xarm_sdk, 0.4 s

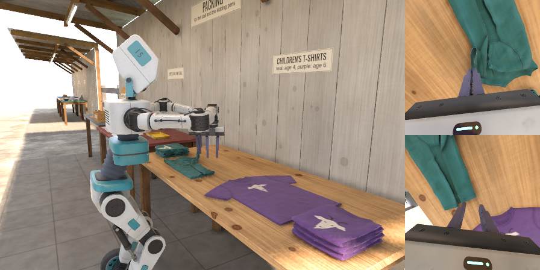R 458 -226 117, 0 0 -100, 88 -47 0, 40. L 504 49 75, 2 0 -100, -95 32 -2, 4. Base. Camera -250 -1566 506, 43 89 -18, 90 -43 0
right.set_servo_cartesian([458.5, -226.1, 117.3, 179.7, 0.1, 61.9])
right.set_gripper_position(265)
left.set_servo_cartesian([504.2, 48.7, 75.2, -178.7, 0.4, -108.6])
left.set_gripper_position(24)
base.move(0.0, 0.0, 0.0)

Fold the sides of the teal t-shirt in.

right.set_servo_cartesian([458.4, -225.9, 117.2, 179.7, 0.2, 61.9])
left.set_servo_cartesian([450.4, 71.9, 100.0, -174.4, 1.5, -102.7])
left.set_gripper_position(12)
